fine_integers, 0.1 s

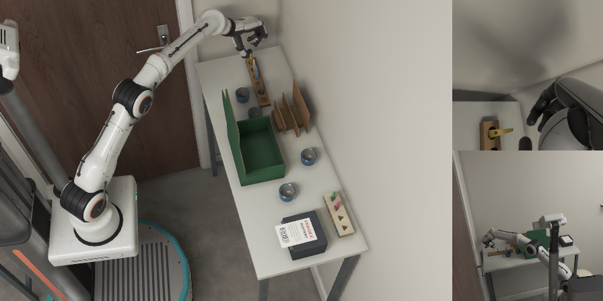R 694 599 95, 38 -20 -91, 62 78 9, 10, tips 24 44 154, 25 89 156, 9 61 105, -14 57 94, -30 55 84. Base. Camera 470 -794 1541, 3 55 -84, 99 -12 -4
69420,59875,9473,9129,25476,-856,1024,2403,4371,15448,2488,8912,15631,911,6138,10538,-1426,5708,9368,-3032,5531,8423,0,0,0

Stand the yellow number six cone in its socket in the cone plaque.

69275,60702,8325,9031,25446,-563,1005,2451,4292,15452,2549,8857,15616,902,6139,10508,-1462,5737,9280,-2991,5519,8426,7,3,1
